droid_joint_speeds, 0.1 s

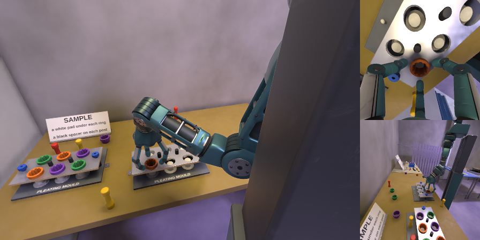R joints -81 8 108 -28 -86 -139, 192 368 78, 0 0 -100, -83 -56 0, 61, tips 0 -39 152, 34 19 152, -33 19 152. Torso joints 721. Base. Camera -251 159 511, 85 18 -49, 19 -98 -3

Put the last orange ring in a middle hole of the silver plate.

[0.10, -0.08, 0.50, -0.17, -0.39, -0.05, 0.58, 0.000, 0.000, 0.000, 0.000, 0.000, 0.000, 0.000, 0.000, 0.000, -0.001, 0.000, 0.000, 0.00]
